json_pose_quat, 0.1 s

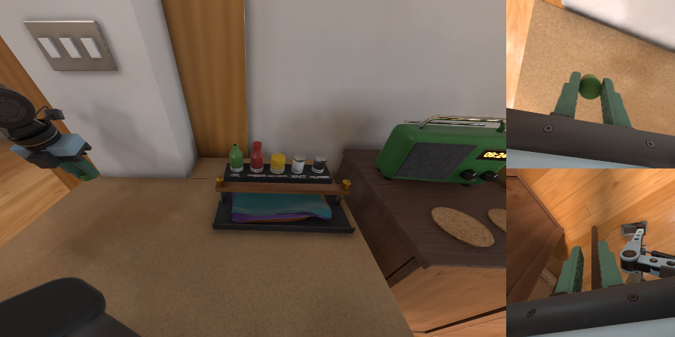R 269 -430 62, 1 0 -100, -100 -1 -1, 20. L 408 589 83, 22 11 -97, 44 -90 0, 26. Base. Head 22 38. Camera 248 32 378, 73 29 -62, 37 -93 0
{"right": {"position": [0.269, -0.430, 0.062], "rotation": [0.004, -0.710, 0.705, -0.002], "gripper": 0.020}, "left": {"position": [0.408, 0.589, 0.083], "rotation": [0.029, -0.966, -0.226, -0.118], "gripper": 0.026}, "base": [0.000, 0.000, 0.000], "head": [0.382, 0.663]}

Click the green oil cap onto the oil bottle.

{"right": {"rotation": [0.004, -0.710, 0.704, -0.003]}, "left": {"position": [0.417, 0.557, 0.097], "rotation": [0.028, -0.969, -0.217, -0.117], "gripper": 0.000}}
